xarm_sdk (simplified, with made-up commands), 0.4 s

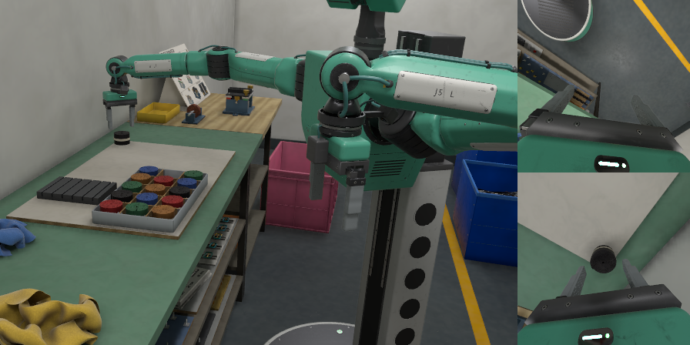R 578 -779 83, -1 0 -100, 96 27 -1, 70. L 357 465 268, 0 0 -100, 0 100 0, 110. Base. Camera 726 1153 594, -32 -89 -34, -95 32 5
right.set_servo_cartesian([578.1, -778.8, 82.8, -179.7, -0.1, 105.4])
right.set_gripper_position(541)
left.set_servo_cartesian([356.5, 465.2, 268.5, -180.0, -0.1, -180.0])
left.set_gripper_position(850)
base.move(0.0, 0.0, 0.0)

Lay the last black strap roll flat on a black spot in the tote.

right.set_servo_cartesian([578.6, -778.6, 66.2, -179.7, -0.1, 105.4])
left.set_servo_cartesian([356.5, 465.1, 268.5, -179.9, -0.1, -180.0])
base.move(-0.1, -0.1, 0.0)
